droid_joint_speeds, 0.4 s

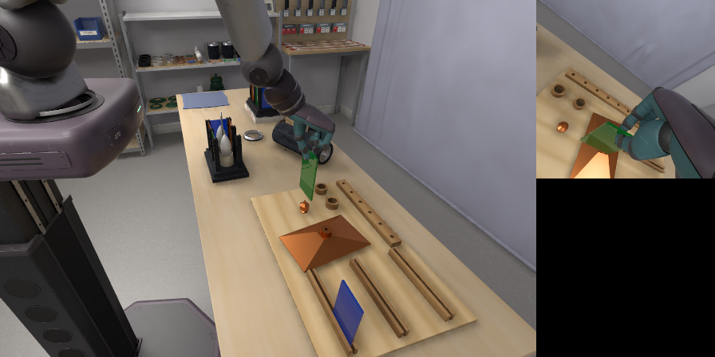R joints 9 41 20 121 20 -19 -31, 510 87 247, 2 0 -100, 98 20 2, 0, tips 15 39 124, 16 54 126, 6 45 64, -10 42 57, -22 41 52. Torso joints 843. Base. Camera 367 -487 578, 7 82 -56, 100 -8 1

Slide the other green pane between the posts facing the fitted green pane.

[-0.96, -0.24, -0.25, 0.12, 0.95, -0.09, -0.14, 1.00, 0.000, 0.000, 0.000, 0.000, 0.000, 0.000, 0.000, 0.000, 0.000, 0.000, 0.000, 0.000, 0.000, 0.000, 0.000, 0.000, 0.000, 0.000, 0.000]
